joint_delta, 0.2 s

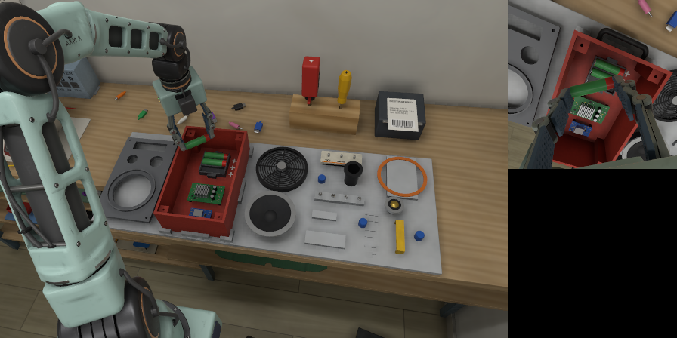R joints -26 30 -26 103 17 50 -44, 513 50 147, 0 0 -100, 59 -80 0, 64. Torso joints 397. Base. Camera -47 -259 862, 55 17 -82, 17 -98 -9

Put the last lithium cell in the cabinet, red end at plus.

R482510462526531481625494 B500500500
